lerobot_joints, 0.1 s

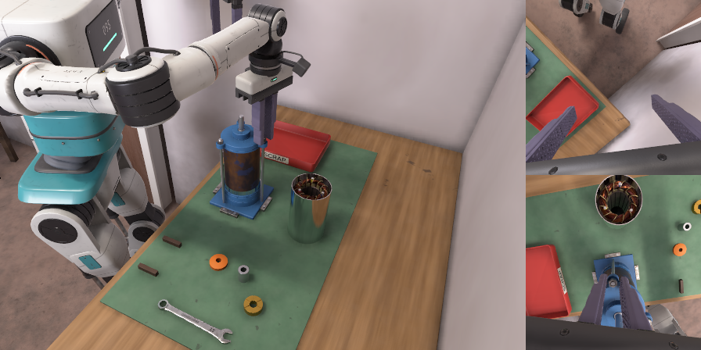R joints 103 29 -94 86 -79 92 101, 503 -129 228, 0 0 -100, -69 -72 0, 22. L joints 135 57 -116 112 -64 94 -100, 392 274 302, 0 0 -100, -50 87 0, 128. Torso joints 385. Base. Camera 484 -860 737, 2 76 -65, 100 -1 2
{"right_j1.pos": 102.7, "right_j2.pos": 28.5, "right_j3.pos": -94.4, "right_j4.pos": 86.4, "right_j5.pos": -79.1, "right_j6.pos": 92.4, "right_j7.pos": 101.3, "right_grip.pos": 17, "left_j1.pos": 134.9, "left_j2.pos": 56.9, "left_j3.pos": -116.2, "left_j4.pos": 111.6, "left_j5.pos": -63.8, "left_j6.pos": 93.6, "left_j7.pos": -100.3, "left_grip.pos": 100, "t1.pos": 384.8, "forward.pos": 0.0, "left.pos": 0.0, "turn_left.pos": 0.0}

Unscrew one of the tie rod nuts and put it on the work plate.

{"right_j1.pos": 103.5, "right_j2.pos": 28.4, "right_j3.pos": -95.5, "right_j4.pos": 86.3, "right_j5.pos": -78.3, "right_j6.pos": 91.7, "right_j7.pos": 127.6, "right_grip.pos": 17, "left_j1.pos": 134.9, "left_j2.pos": 56.9, "left_j3.pos": -116.2, "left_j4.pos": 111.6, "left_j5.pos": -63.8, "left_j6.pos": 93.6, "left_j7.pos": -100.3, "left_grip.pos": 100, "t1.pos": 384.9, "forward.pos": -0.1, "left.pos": 0.0, "turn_left.pos": 0.0}
